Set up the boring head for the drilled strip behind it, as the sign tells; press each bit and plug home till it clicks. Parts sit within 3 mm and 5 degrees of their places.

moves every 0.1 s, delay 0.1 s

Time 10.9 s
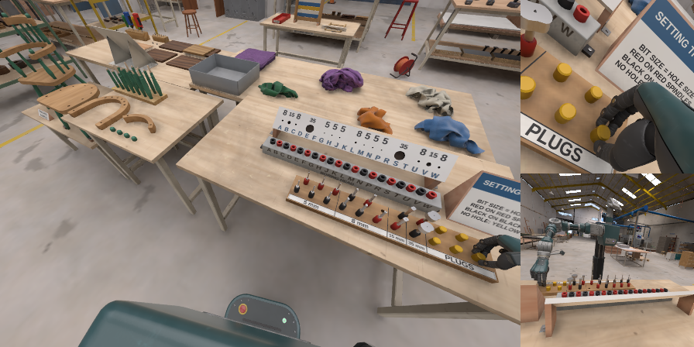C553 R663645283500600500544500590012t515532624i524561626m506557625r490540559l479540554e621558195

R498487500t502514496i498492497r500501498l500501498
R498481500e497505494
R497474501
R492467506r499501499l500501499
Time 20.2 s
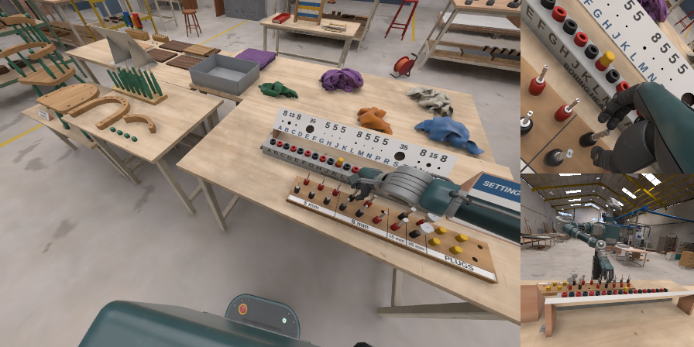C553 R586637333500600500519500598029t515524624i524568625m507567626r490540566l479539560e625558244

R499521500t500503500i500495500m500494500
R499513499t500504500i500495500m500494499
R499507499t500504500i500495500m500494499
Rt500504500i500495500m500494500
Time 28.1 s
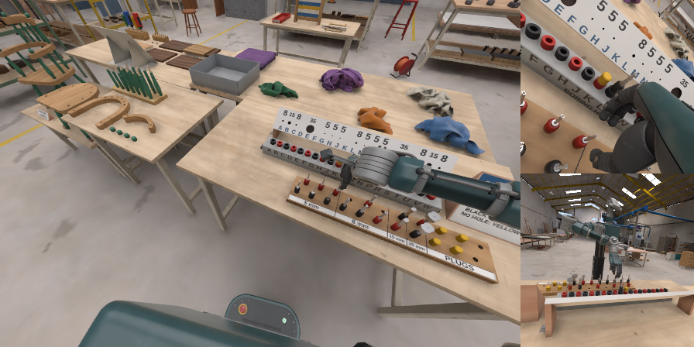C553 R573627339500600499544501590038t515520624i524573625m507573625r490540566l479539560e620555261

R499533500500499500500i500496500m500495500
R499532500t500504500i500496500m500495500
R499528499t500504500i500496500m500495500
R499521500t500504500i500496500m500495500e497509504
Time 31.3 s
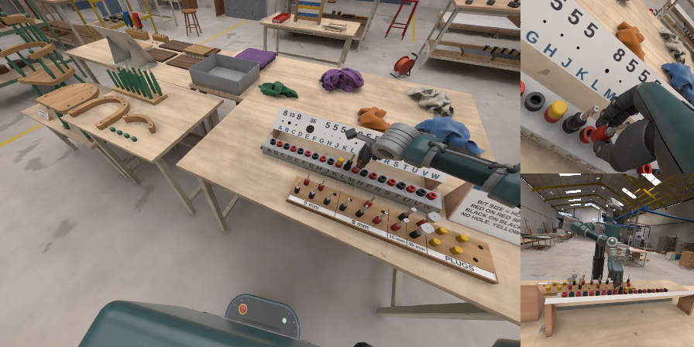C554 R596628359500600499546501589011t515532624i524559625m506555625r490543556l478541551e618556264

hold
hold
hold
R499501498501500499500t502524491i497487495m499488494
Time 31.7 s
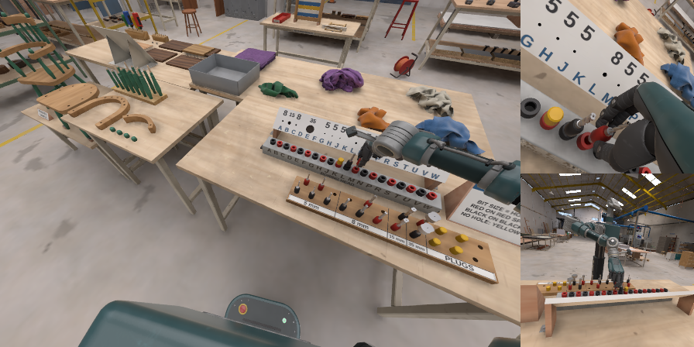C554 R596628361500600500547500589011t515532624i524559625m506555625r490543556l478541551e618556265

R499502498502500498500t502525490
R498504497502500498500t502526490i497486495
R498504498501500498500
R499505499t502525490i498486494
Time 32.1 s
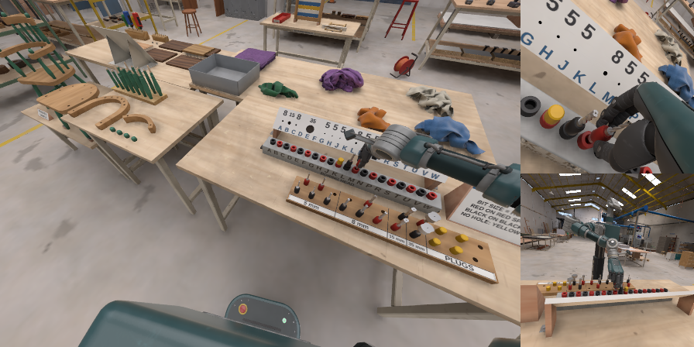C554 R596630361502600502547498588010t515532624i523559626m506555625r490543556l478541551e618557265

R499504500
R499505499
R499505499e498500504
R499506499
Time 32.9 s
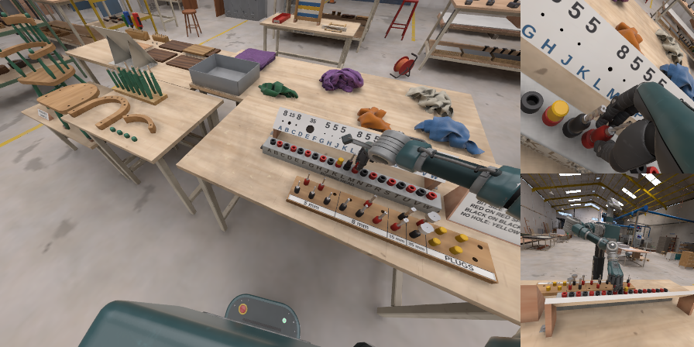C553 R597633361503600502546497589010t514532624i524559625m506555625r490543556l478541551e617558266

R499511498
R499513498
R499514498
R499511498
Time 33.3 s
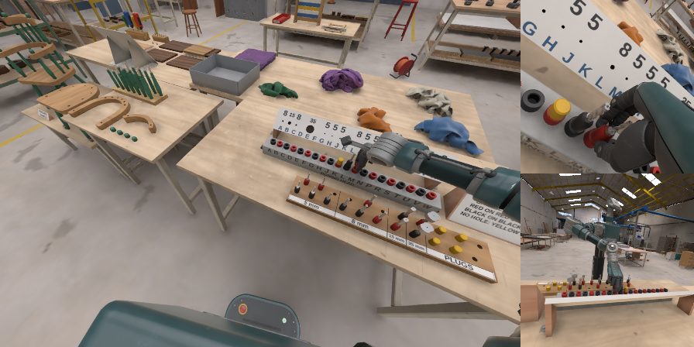C553 R597635362503600502546496588010t514532624i524558625m506554625r490543556l478541551e617559267

hold
hold
R499500499
hold
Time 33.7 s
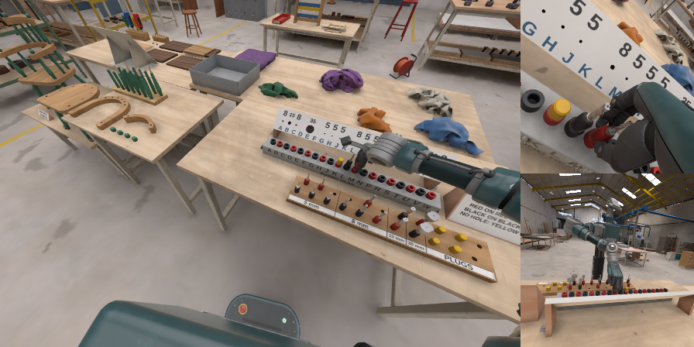C553 R597635362503600503546496588010t514532624i524558625m506554624r490543556l478541551e617559268

R499501499500500500500
Rt504527490i498488496
hold
hold
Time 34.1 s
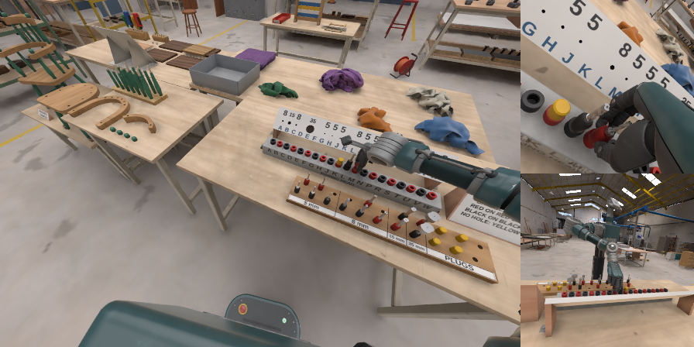C553 R597635361503600502547497588010t514532624i524558625m506554625r490543556l478541551e617559267

R499499498499500500500t502515496i498493498m500494497
R499497498t500501500i499499500m500499500
Rt500499500i500501500m500501500
R498497498t500499499i500501499
R498496498t500498499i500502499m500502499
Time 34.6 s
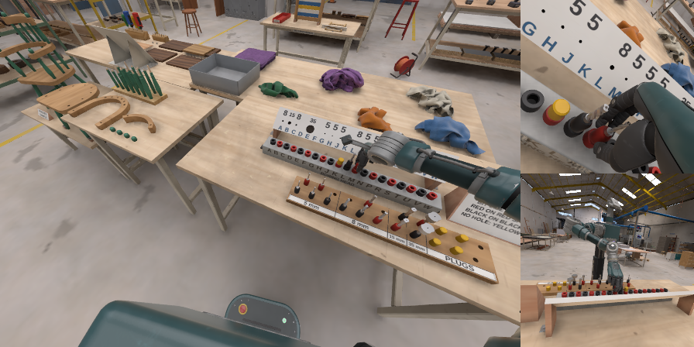C554 R597634361503600501547498588013t514530624i524560626m506555626r490543556l478541551e617558266

R498494499i500502499m500502499
R498488499t500493500i500508500m500512499r500499502l500499502
R499481499t501490501i499512501m500519500r500498506l500498505
R498472498500498500500t501493501i499509501m500515500r500499505l500499504
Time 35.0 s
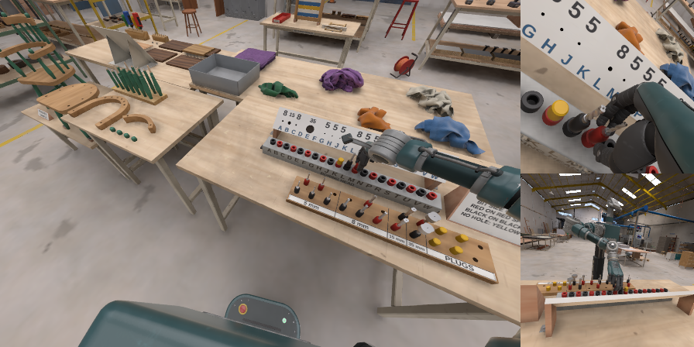C554 R596632360503600501547498588020t514527623i525564625m506560625r490543556l478541551e617557266

R495465496500495500500m500506500r500499503
R489459490499494501500r500500502l500500502e505482489
R481459483499494501500m500498501r500500502
R471473474499494500500r500500502
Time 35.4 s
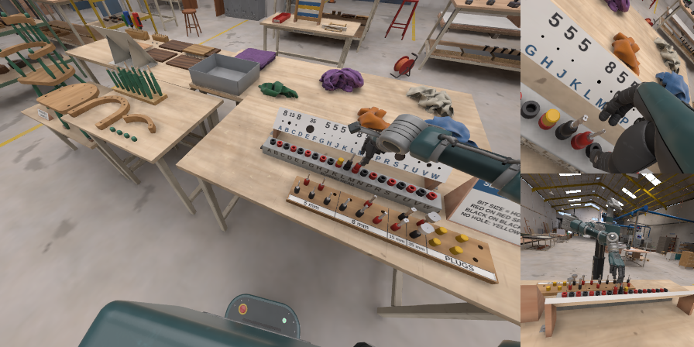C554 R595619359502600501542498591038t514520624i524573626m506574625r490541562l478540556e619552262

R464492467500494500500r500500502l501500502
R462509465499494501500r500500502
R463518466499494501500r500500502e502505495
R464524467499494500500l500500501
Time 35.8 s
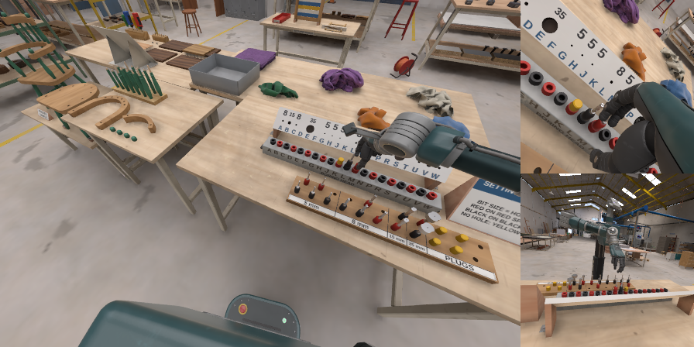C553 R582613347501600501534499594037t515520624i524573626m506573626r490541564l479540558e622550257

R465524468500494500500r500499501
R469523471499494501500r500499501
R475518477499494501500l500499501
R482513484499494501500
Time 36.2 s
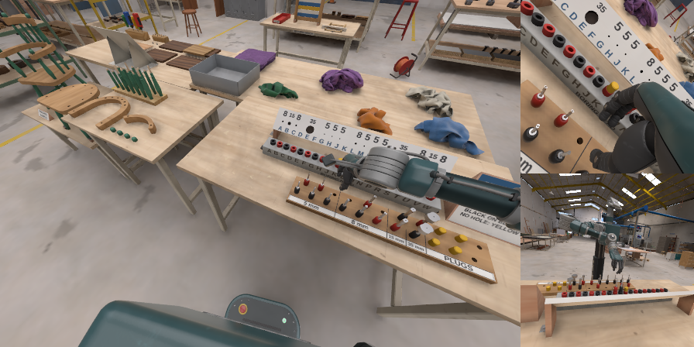C553 R570623336501600500527499596037t515520624i524573626m506573626r490541566l478540559e622555256

R488509490499495500500
R494505495500497500500
hold
hold
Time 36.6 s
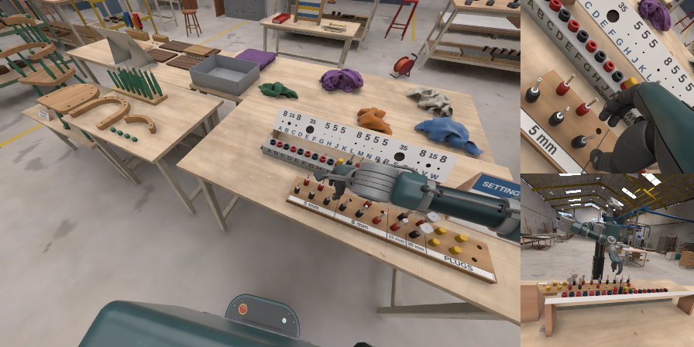C553 R563628330500600499520501598037t515520624i524573626m506573626r490540566l478539560e622557257

hold
R499512500t500505500i500494500m500494500
R499524501e498507505
R499533500t500505500i500494500m500494500
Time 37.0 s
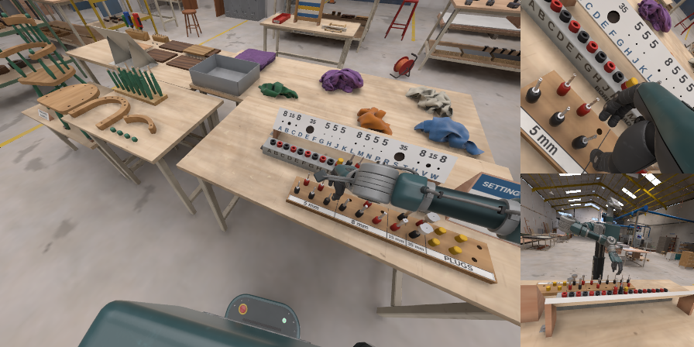C553 R563629330500600500519500598035t515521624i524571626m506571626r490540566l478539560e622558257

R499531501t500505500i500494500m500494500
R498528499t500504500i500494500m500494500
R499522499t500505500i500494500m500494500
R499514499t500505500i500494500m500494500
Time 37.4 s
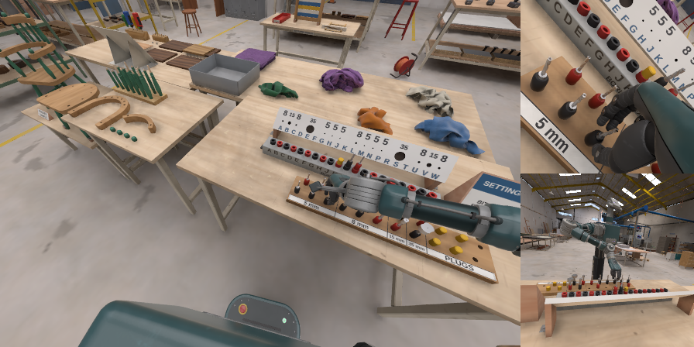C553 R563640331500600499519501598022t515527624i524564626m506564626r490540566l478539560e620562259

R499508499t500505500i500494500m500494500
Rt500501499i500498499m500498499
Rt501509498i499495498m500496498r500500499l501500499
Rt502517495i498492497m499493496r500500497l501500497
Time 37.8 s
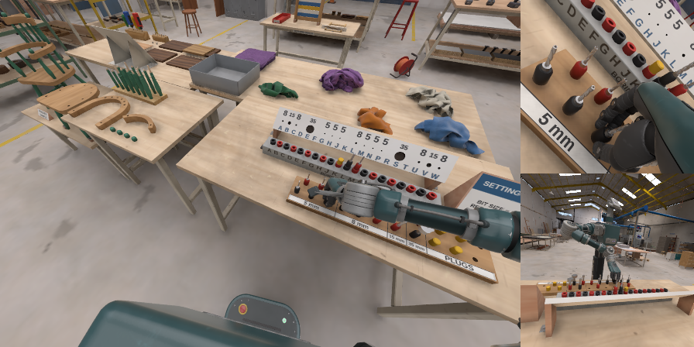C553 R563645331500600500519500598014t515530625i524559626m506558626r490540566l478539560e620564260

Rt503523492i498489496m499490495
Rr500500497l501500497
R499500500i498488496m500489495r500500497l501501497
Rr500500497
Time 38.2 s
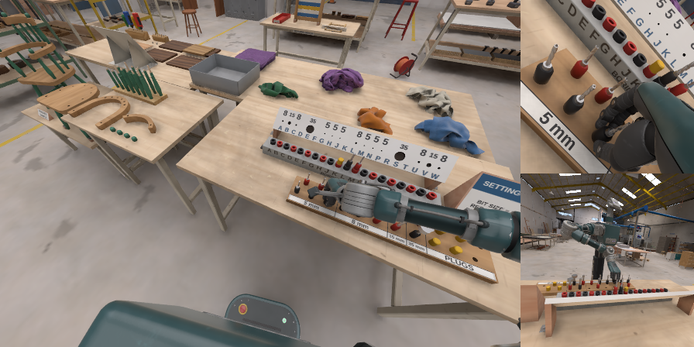C553 R563646331500600500519500598011t515532624i524558626m506558625r490540563l479539557e620565260

Rr500500497l500500498
Rr500500497l500500498
R499497499
R499494499
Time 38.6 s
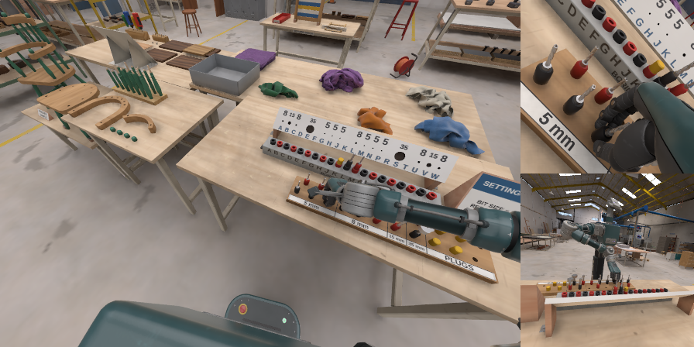C553 R563646331500600500519500598011t515532624i525558626m507557625r491540559l479539554e620565260

R499489499r500501498l500501499
R499484500
R502478501e504488494
R508475502r499501499l500501499e506484490
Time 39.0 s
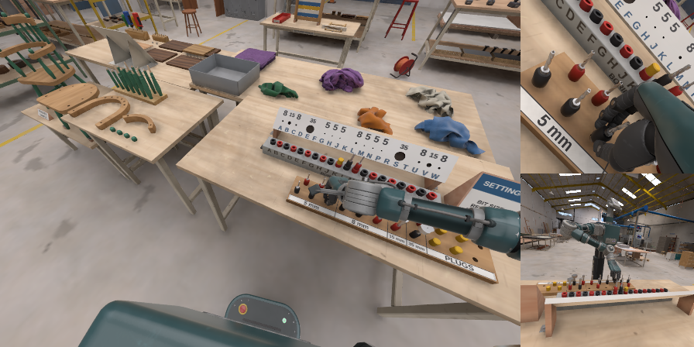C553 R563643330500600500519500598011t515532624i525558626m507558625r491540558l479540552e620563259

R520473504500502500500
R531474507500505500500
R541477511500507500500i497488495m499490495r500502499
R545481513500507500500
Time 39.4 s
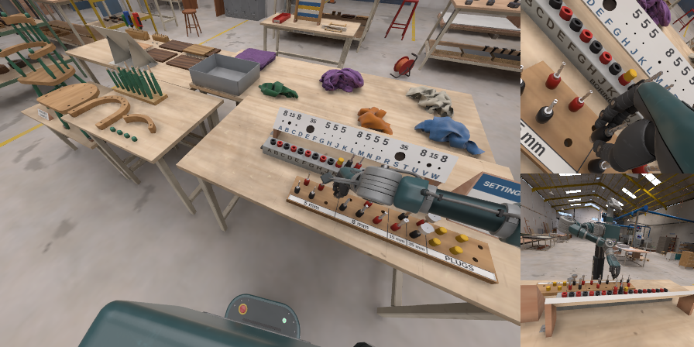C553 R571632332500600500522500597011t515532624i525558626m507558625r490541556l478541551e623557253

R546486518500507500500
R544489523500507500500
R539496530500507499500
R534501535500507499500
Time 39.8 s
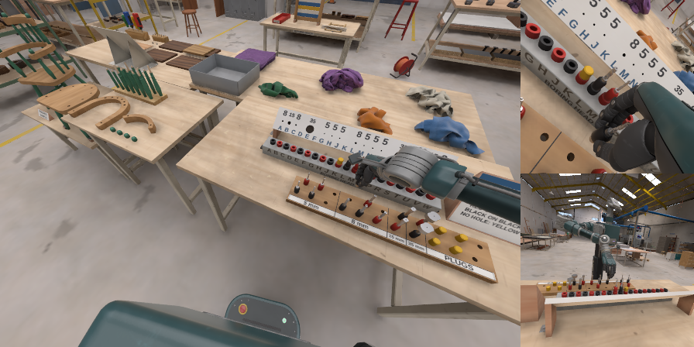C553 R589626340499600500532501595011t515532624i525558626m507558625r490543556l478541551e624555248

R525505535500507500500e492497525
R518505530500507500500e492498525
R510504521501507499500e492500519
R506504512501507499500e494503513
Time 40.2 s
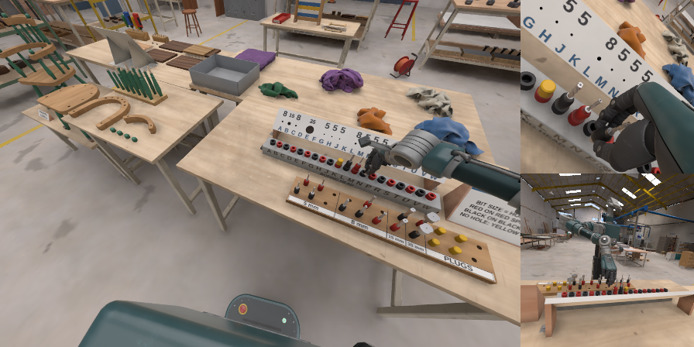C554 R601628354499600499541501591011t515532624i525558626m507558625r490543556l478541551e621555257

R502500505
R500499501
hold
R499499500500500500500
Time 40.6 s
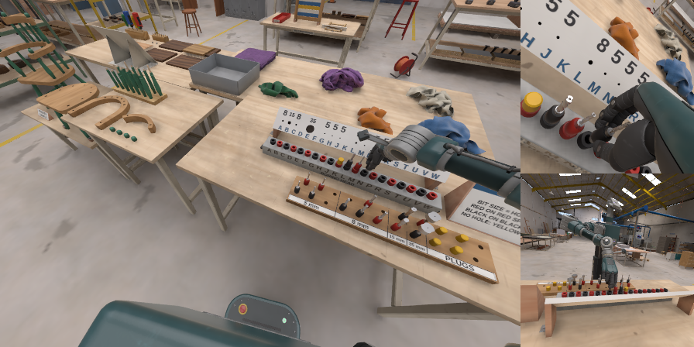C554 R603628357500600500547500588011t515532624i525558626m507558625r490543556l478541551e620554260

hold
hold
R498499499t503524491i496486495m499489495
R497500498501500499500t504526490i496485494m499488494
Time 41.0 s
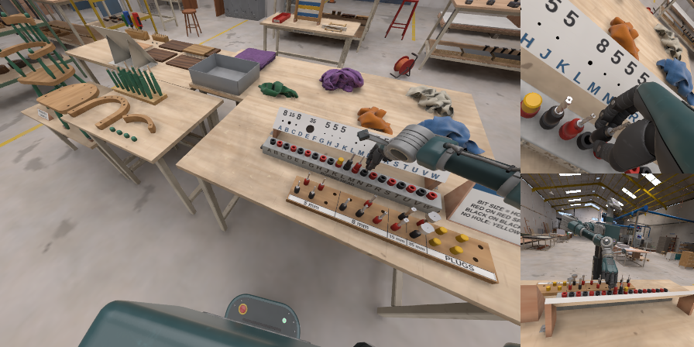C554 R604628357500600500547500588011t515532624i525558626m507558625r490543556l478541551e620554260

R497502498502500499500t504527489
R498503498
R498504499
R498504499
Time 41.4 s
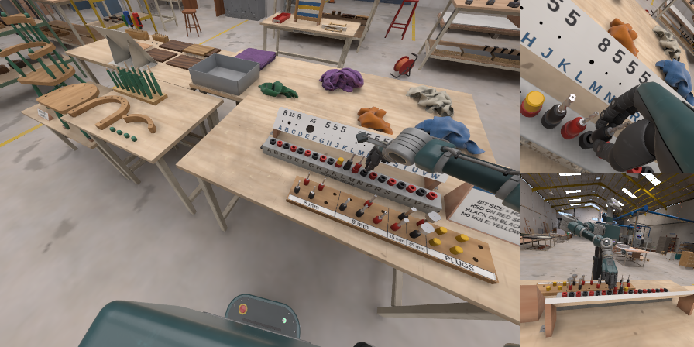C554 R603630357501600501547499588011t515532624i524558626m506558625r490543556l478541551e620555260

R498505500
R499505500
R499505499
R499506499
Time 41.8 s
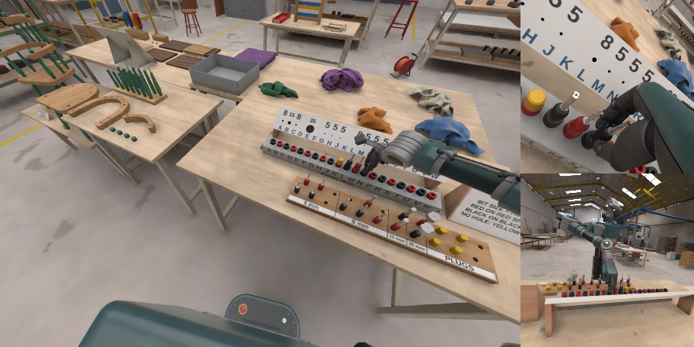C553 R603632357501600501547498588011t515532624i524558626m506558625r490543556l478541551e620556261

R499508499
R499509499
R499508498
R499510498
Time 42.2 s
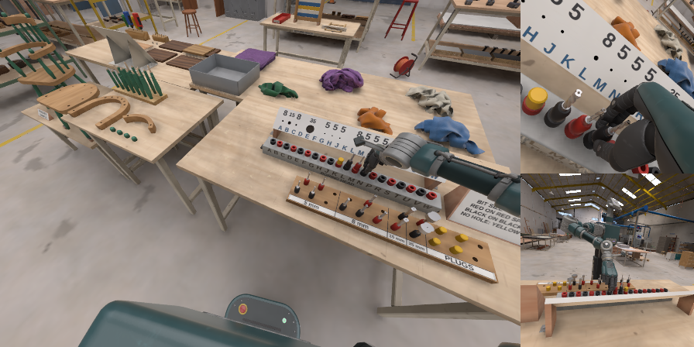C553 R603633358501600502547498588010t515532624i524558626m506557625r490543556l478541551e620557261

R499512498
R499514498
R499512498
hold
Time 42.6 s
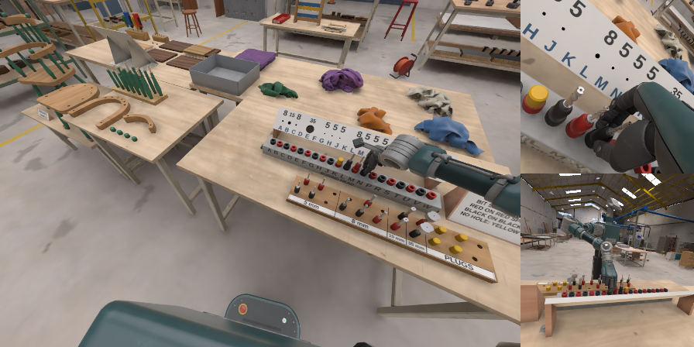C553 R603634358501600502547498588010t515532624i523558625m506557625r490543556l478541551e620558262

hold
R499500499499500500500
hold
Rt503527490m499487494
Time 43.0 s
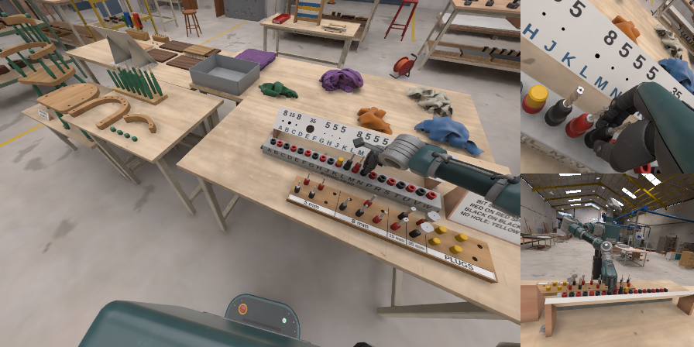C553 R603634358501600502547498588011t515532624i524558626m506557625r490543556l478541551e620558262

hold
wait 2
R499499498t502514496i499493498m500494497
R499498498t500500499i500499500m500499500
R499497498t500499500i500501500m500501500
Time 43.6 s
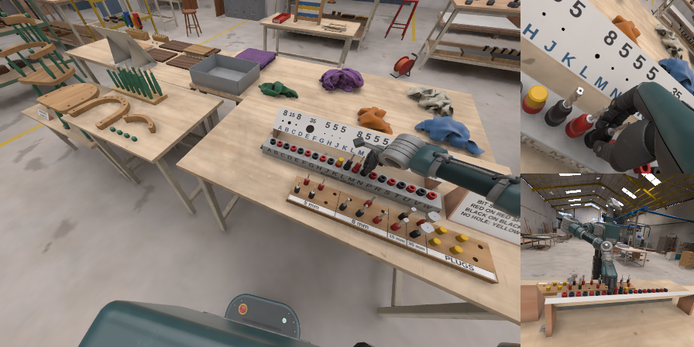C553 R603634357501600502547498588011t515531624i524558626m506557625r490543556l478541551e620558261

Rt500498500i499501500m500501500
R498496499t500498500i499502499m500502499
R498494499t500498500i500502499m500502499
R498488499t500493500i500509499m500510499r500499504l500500502
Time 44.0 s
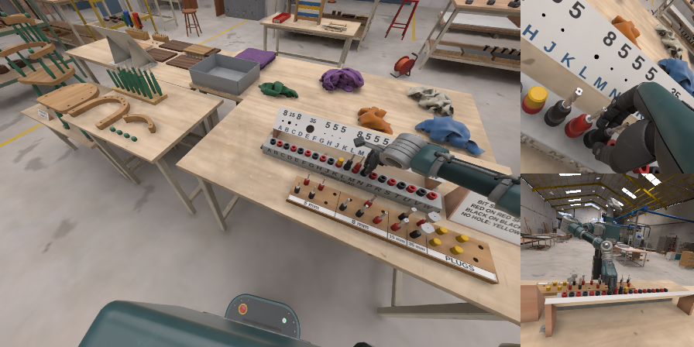C554 R603633357501600502547498588017t515529624i523561626m506560625r490543556l478541551e620557260

R499482499t500491500i500513500m500515500l500499503
R498474499t500494500i500510500m500511500r500498507l501498506
R496468498499500500500
R487463496499499500500r500501503l500500503e501486497
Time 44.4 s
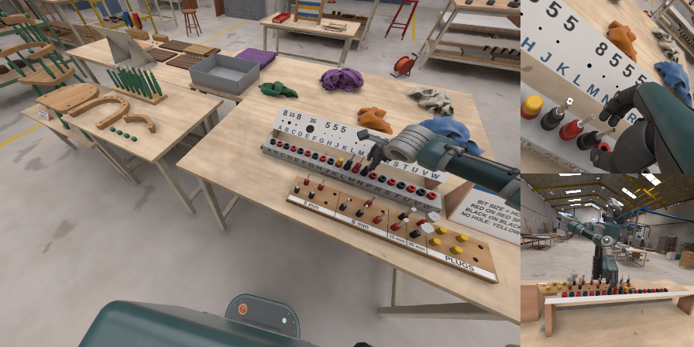C554 R603625357501600502547498588037t515521624i523573625m506573625r490541562l479540556e620555259

R475467492r500500502l500500502e500486499
R463482489r500500502l500500502e498492504
R455500487e496499509
R452512486499499500500r500499501e493503515
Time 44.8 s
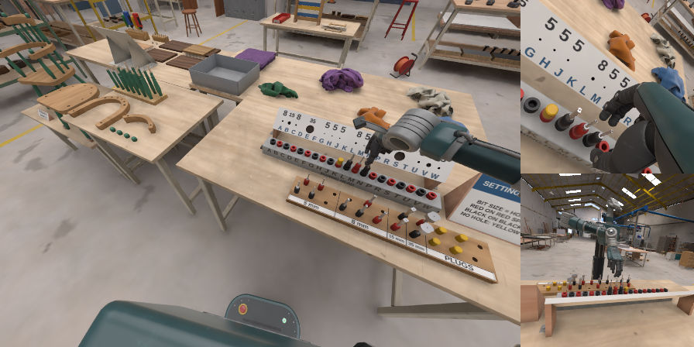C553 R592615354501600501546499589037t515521624i523573625m506573625r490541565l478539559e621550259

R453517486r500499501e493505515
R454518486e491507518
R455518486500499500500e489509520
R459515488
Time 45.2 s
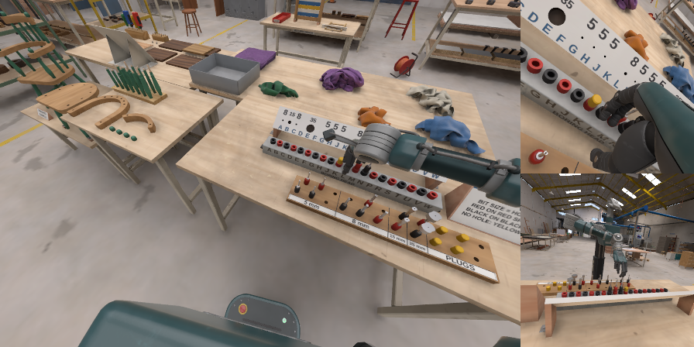C554 R574621349501600500545500589037t515521624i523573625m506573625r490540566l479539559e618552265

R467514490
R478510493
R486507495499499501500
R493504497
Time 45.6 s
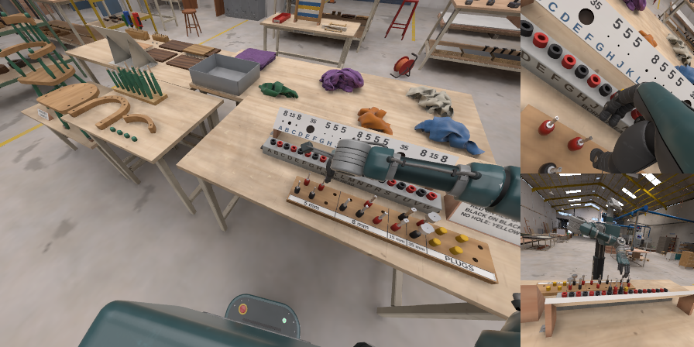C554 R562627345501600500544500590037t515521624i523573625m506573625r490540566l479539559e614556272

hold
hold
hold
R499511500t500505500i500496500m500496500
R499523501
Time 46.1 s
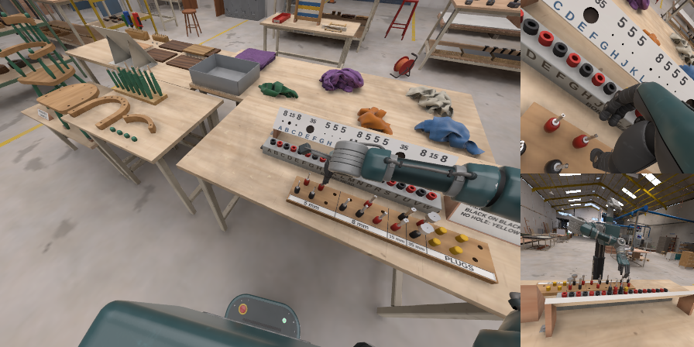C554 R561628345500600499544501590037t515521624i523573625m506573625r490540566l479539559e613556273

R500532501i500496500m500496500e496513505
R500531501t500504500i500496500m500496500
R499526500501500499500i500496500m500496500
R498521498t500504500i500496500m500496500
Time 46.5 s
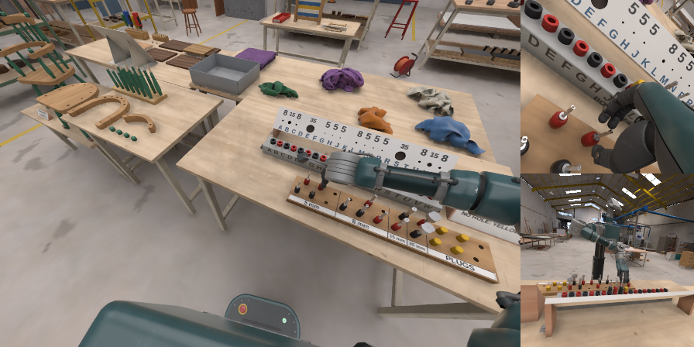C554 R561638346500600499544501590027t515526624i523568625m506569625r490540566l479539559e612560275

R499514499t500504500i500495500m500496500
R500508499t500504500i500496500m500496500
Rt500504500i500495500m500496500
Rt500499500i500495500m500496500
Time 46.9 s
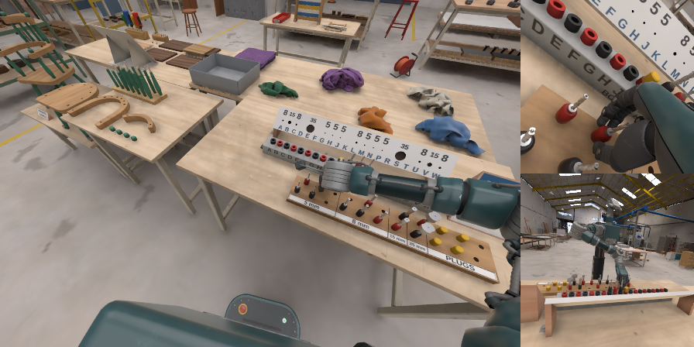C554 R561645345501600500544500590018t515530624i524563625m506563625r490540566l479539559e611564275

Rt500498500i501500500m500496500
Ri500501500m500496501
Rm500496501
Rm500495500
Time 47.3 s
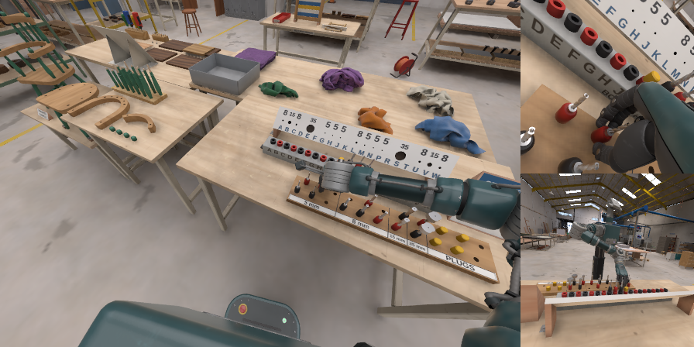C554 R561645345501600500544500590016t515529625i524561626m506559625r490540566l479539559e611564275

Rm500494500
Rt501505499i500497499m500497498
Rt501511497i499494498m500496497r500500498l500500498
Rt501511497r500500497l501500497
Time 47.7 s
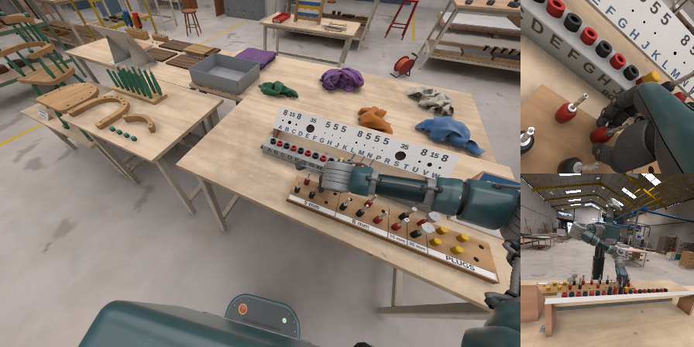C554 R561645345501600500544500590015t515529624i524562626m506555626r490540566l479539559e611564275

Rt501511498m500496498
Rt501512497i499494498m499494497r500500497l501501498
R498498500t501514496i499493498r500500497l500500498
R498496500l500500498
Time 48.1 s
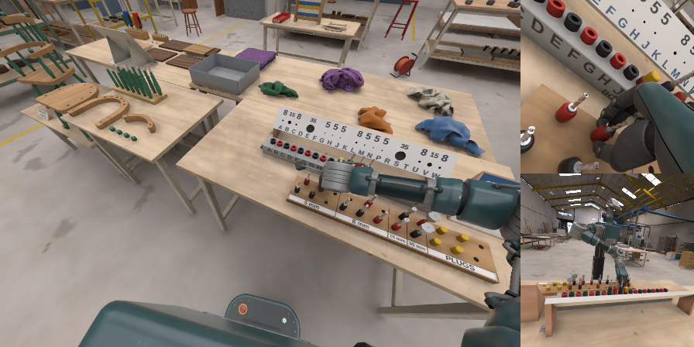C554 R561645345501600500544500590012t515531624i524560625m507555625r490540563l479540557e611564275

R499493500t501514496i499492498m500493497r500500497l500500498
R499489499l500501498
R499485498
R503479497r500501498l500501498e505488494
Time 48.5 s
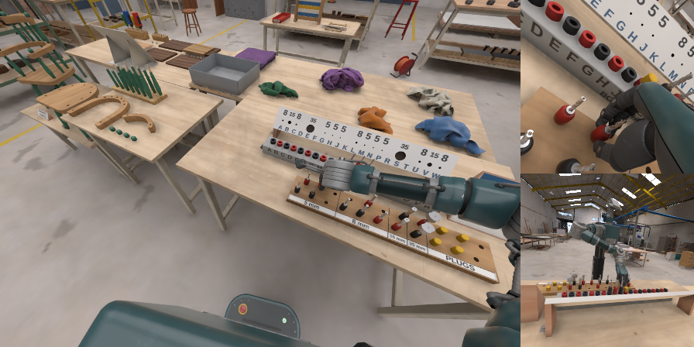C554 R561643345501600500544500590011t515532624i524560625m506555625r490540559l479540554e611563275

R511474496e509485488
R524472493t501516495i498491497l500501498e516483477
R537475489t501518494i498490496m499492496r499501499e521486466
R548479486500501500500t502520493i498489496m499491496e523488458
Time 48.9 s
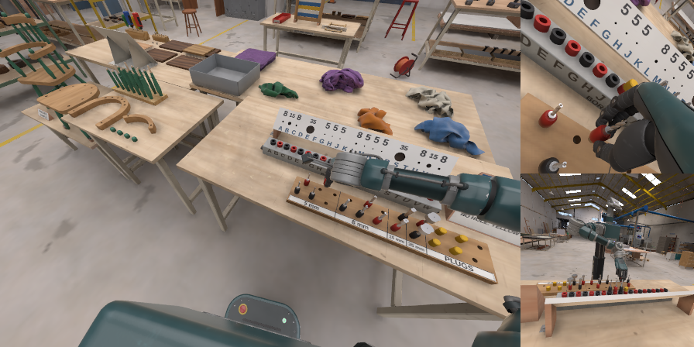C554 R566634344501600500544500590010t515532624i524560625m506555625r491541557l478541552e615559270

R553482486r499501499e522491454
R555486488r500501499
R555488494500501500500i497489496r500502499
R552493508
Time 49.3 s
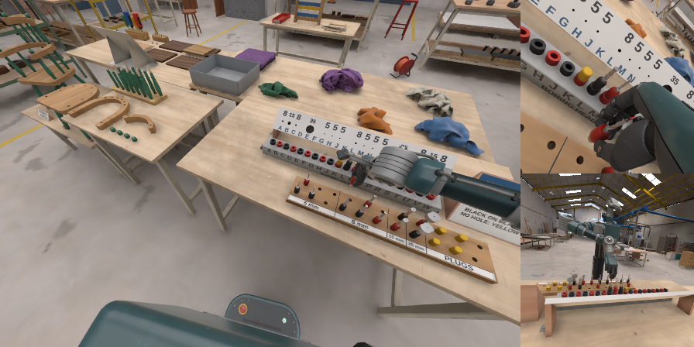C553 R587627339500600500544500590008t515533624i525560625m506552625r490542556l478542551e623555252

R546499523500501500500
R534504531i497487495m500495497
R522506531500501499500
R512505524500501499500
